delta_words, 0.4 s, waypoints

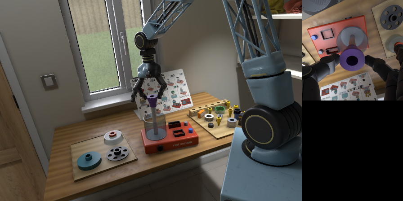R -38 399 984, -1 100 0, -100 -1 9, 49, tips 0 -38 176, 30 95 176, 0 34 178, -30 103 173. Base. Camera 699, -4 40 92, 99 10 0

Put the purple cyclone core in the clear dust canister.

R down 57 close 15t500507498i500500500m500488497r500505496 B500500501
